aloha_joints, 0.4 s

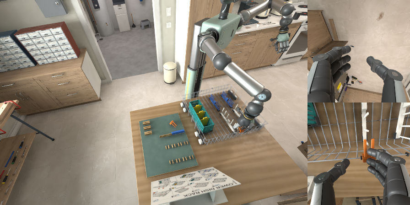R joints 99 42 -128 50 -68 26 38, 625 -502 133, 1 1 -100, 46 89 1, 37, tips 0 -30 145, 23 27 146, 0 25 145, -23 28 147. L joints 134 69 -120 128 -82 5 107, 470 344 300, 28 1 -96, -73 64 -21, 35, tips 0 27 145, 23 -26 146, 0 -26 146, -23 -26 147. Torso joints 834. Base. Camera 664 -1205 1014, -55 37 -75, 65 76 -10
[2.347, 1.200, -2.089, 2.236, -1.424, 0.092, 1.868, 0.28, 0.000, 0.027, 0.145, 0.023, -0.026, 0.146, 0.000, -0.026, 0.146, -0.023, -0.026, 0.147, 1.733, 0.738, -2.231, 0.876, -1.193, 0.448, 0.665, 0.29, 0.000, -0.030, 0.145, 0.023, 0.027, 0.146, 0.000, 0.025, 0.145, -0.023, 0.028, 0.147, 0.834, 0.000, 0.000, 0.000]

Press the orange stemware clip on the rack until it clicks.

[2.343, 1.190, -2.089, 2.227, -1.421, 0.094, 1.869, 0.28, 0.000, 0.028, 0.145, 0.023, -0.026, 0.146, 0.000, -0.026, 0.146, -0.023, -0.026, 0.147, 1.695, 0.715, -2.239, 0.832, -1.175, 0.461, 0.659, 0.34, 0.000, -0.030, 0.145, 0.023, 0.028, 0.146, 0.000, 0.031, 0.148, -0.023, 0.028, 0.147, 0.833, 0.000, 0.000, 0.000]
